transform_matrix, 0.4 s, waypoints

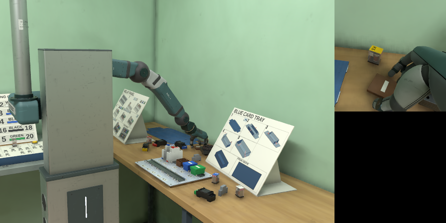R 160 -746 17, 40 -19 -89, -43 -90 0, 34, tips 15 13 125, 15 80 126, 6 44 74. Base. Camera -1294 362 556, 84 -52 -19, -52 -85 2
matrix: 0.807 -0.432 0.404 0.160 -0.386 -0.902 -0.194 -0.746 0.448 0.000 -0.894 0.017; gripper: 0.034; thumb: 0.015 0.013 0.125; index: 0.015 0.080 0.126; middle: 0.006 0.044 0.074
base: 0.000 0.000 0.000

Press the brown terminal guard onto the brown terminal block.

matrix: 0.806 -0.434 0.402 0.160 -0.386 -0.901 -0.197 -0.746 0.448 0.003 -0.894 0.014; gripper: 0.027; thumb: 0.015 0.018 0.125; index: 0.015 0.075 0.126; middle: 0.006 0.044 0.075
